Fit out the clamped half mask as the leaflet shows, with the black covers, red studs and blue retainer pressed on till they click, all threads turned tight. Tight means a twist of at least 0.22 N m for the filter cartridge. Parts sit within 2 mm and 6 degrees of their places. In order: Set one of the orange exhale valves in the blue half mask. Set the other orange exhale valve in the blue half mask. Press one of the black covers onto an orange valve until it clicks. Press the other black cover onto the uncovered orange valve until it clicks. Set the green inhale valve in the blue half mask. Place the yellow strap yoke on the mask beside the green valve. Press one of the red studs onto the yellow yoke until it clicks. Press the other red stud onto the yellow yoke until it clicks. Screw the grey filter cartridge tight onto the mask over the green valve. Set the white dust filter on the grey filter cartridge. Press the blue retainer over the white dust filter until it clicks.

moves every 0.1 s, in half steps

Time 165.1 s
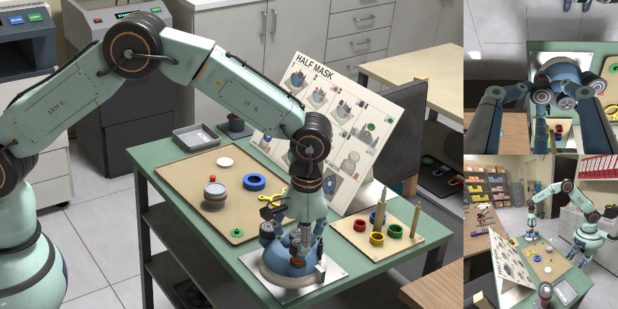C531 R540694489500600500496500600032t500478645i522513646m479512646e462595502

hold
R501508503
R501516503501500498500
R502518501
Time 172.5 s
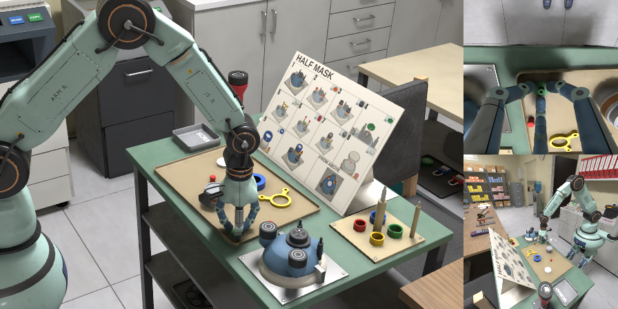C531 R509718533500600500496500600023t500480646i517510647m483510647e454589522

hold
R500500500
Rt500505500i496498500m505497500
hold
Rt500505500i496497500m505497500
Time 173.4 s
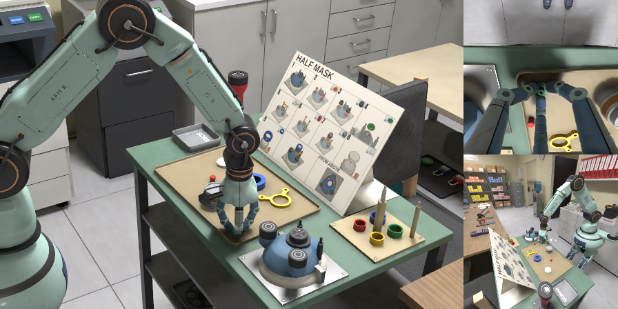C531 R509718533500600500496500600016t500487647i515509647m485509647e454589522

Rt500502498
hold
hold
R500486500501500498500
R501470498501500496500
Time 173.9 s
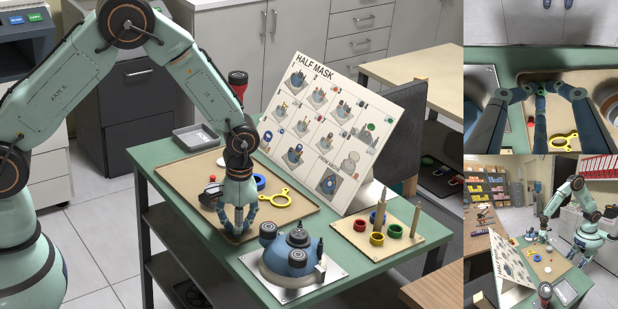C531 R509717533500600500496500600016t500485647i515508647m485508647e453588522

R501456496504502484500
R505448491505502474500
R514440486505500468500
R523438476506500466500
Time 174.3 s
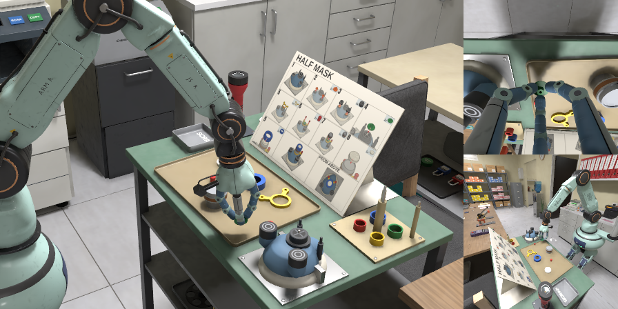C531 R511706531517598504496497600016t500485647i515508647m485508647e443580519

R538438465504500472500
R552434455500500481500
R562442450497500490500
R568448446496500501500
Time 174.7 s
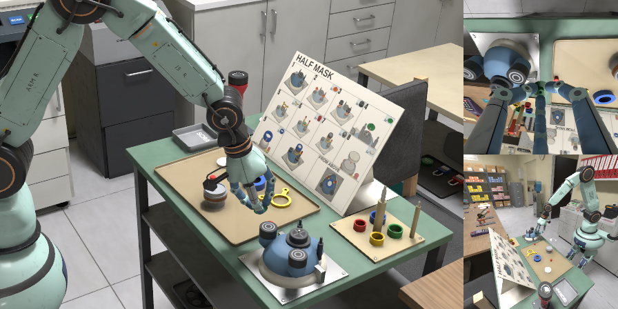C531 R522692522532595505496496600016t500485647i515508647m486508647e438575515

R571460445495502513500
R571472445494502523500
R564488451493500531500
R555500460497500533500
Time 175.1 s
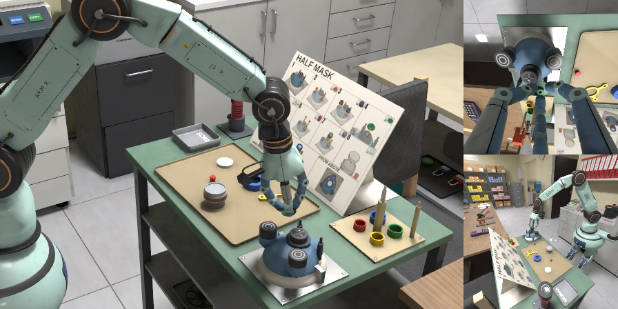C531 R536686511517599501496500600016t500485647i515508647m486508647e450583511

R538514471498500529500
R521522484499500521500
R508516494499500510500
hold
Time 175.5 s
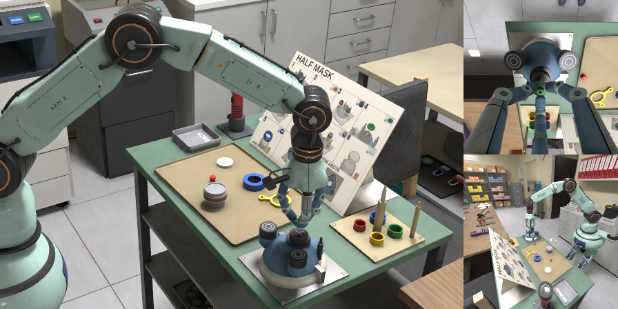C531 R542689506500600500497500600016t500485647i515508647m486508647e461594509

hold
hold
R500508500503500499500
R500516500
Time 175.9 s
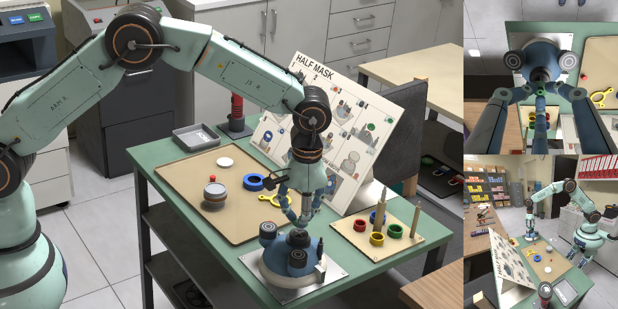C531 R542689507501600500496500600016t500485647i515508647m486508647e461594509

R500520500503500499500
R499518502
R498518499
R500516500
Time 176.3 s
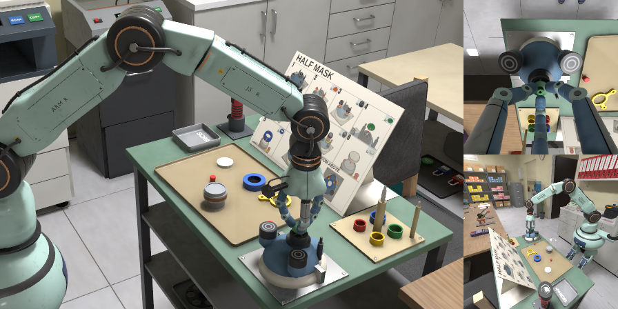C531 R541693507501600502496498600016t500485647i515508647m486508647e462595509

R500514500
R500510500
hold
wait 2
Rt500502499i496498498m504498498
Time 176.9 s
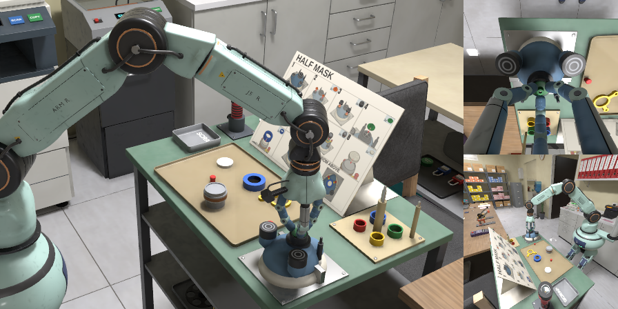C531 R541695507501600502496498600016t500485647i515508647m486508647e463595509

Rt500498499i499500499m501500499
Rt500496500i502501500m498502499
Rt500496500i502502500m497502499
Rm497502500
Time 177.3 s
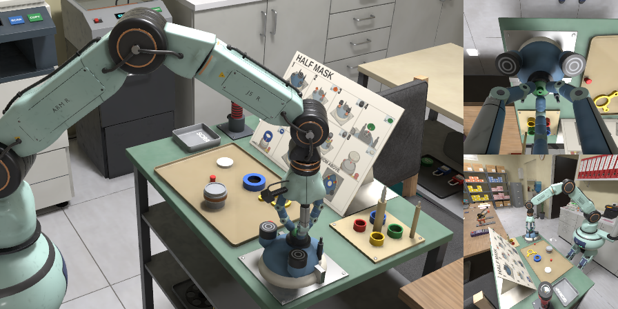C531 R541695507501600502496498600021t500481647i516509647m484509646e463595509

hold
hold
R500484500t500494500i505503500m495503500
R498470506499498496500t500482500i516509500m485509500
R496470528501488479500t500482500i516509500m484509500
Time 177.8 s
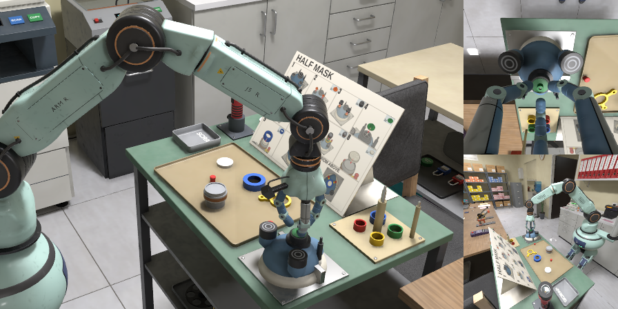C531 R541692507503600502496499600035t500474647i522513647m478512646e461593509

R492476552500474464500m488507500
R490486571497460454500
R488500581493452453500
R489510583491446461500
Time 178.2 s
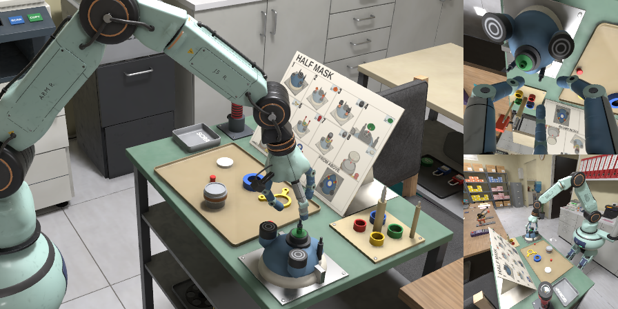C531 R540690521532595505470505595061t500461647i533519647m467519646e449583514

R491514586487440470500
R492516587481436481500
R494520587478434490500
R495526585475436498500
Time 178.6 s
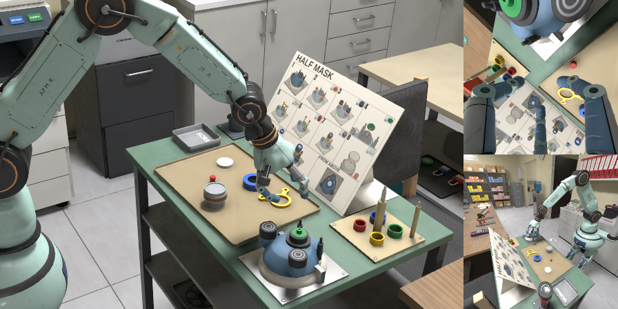C531 R539692537543590510436522574062t500461647i533519647m466519646e446582520

R496530583476436502500
R496532582476438515500
R499536574475444527500
R499544568476452536500
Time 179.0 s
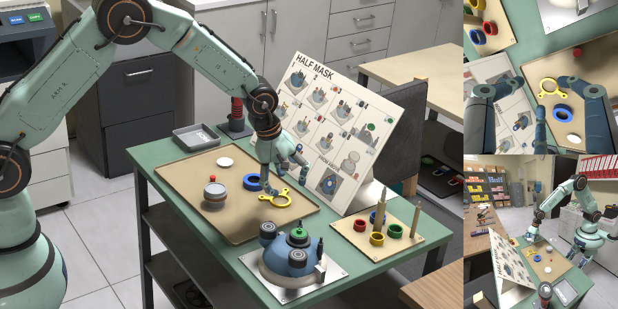C531 R538700557527596510407524527062t500461647i533519647m466519646e454590528

R499548555480460539500
R500542536484472533500
R502536518489482524500
R500520506495492513500
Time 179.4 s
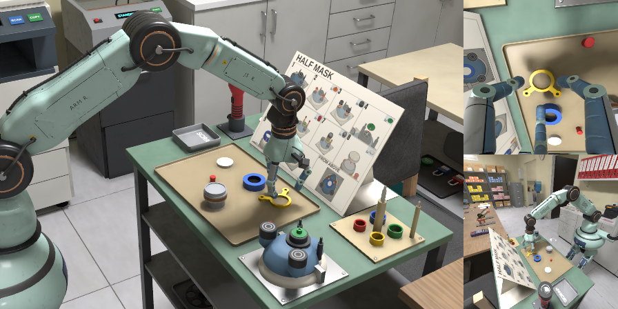C531 R537709565502600501400502502062t500461647i533519647m466519646e464607536

hold
R500500500500500500500
R500500500
R500504500
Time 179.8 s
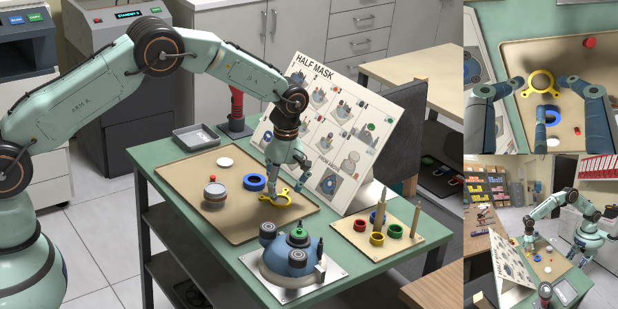C531 R537710565500600500400500501062t500461647i533519647m466519646e465608536

R502514501500502500500
R502526501500504500500
R502530501
R500528500
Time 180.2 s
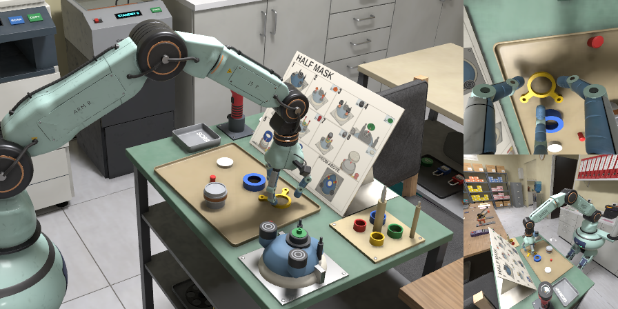C531 R537715566500600500400500503062t500461647i533519647m466519646e467611537

R501522498
R500516500
R500508500
hold
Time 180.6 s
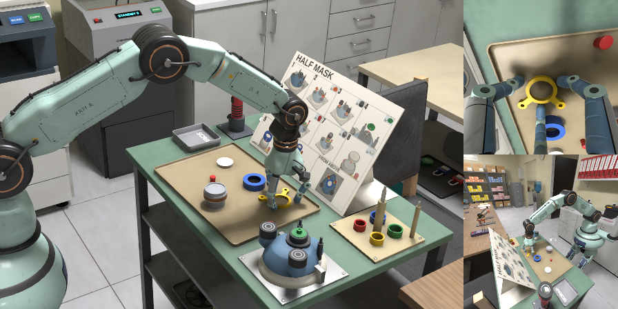C531 R537718565500600500400500503062t500461647i534519646m466519646e467613537

Rt500505500i496498500m504498500
hold
Rt500505500
Rt500505500i496498500m504498500
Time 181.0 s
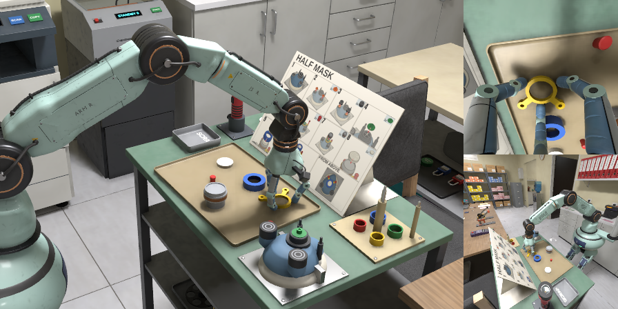C531 R537718565500600500400500503055t500467647i533519646m470518646e468613537

Rt500505500i496498500m504498500
Rt500505500m504498500
Rt500499500i499500500m504497500
Rt500502499i496498499m503498499
Rt500505498i493496498m505496498
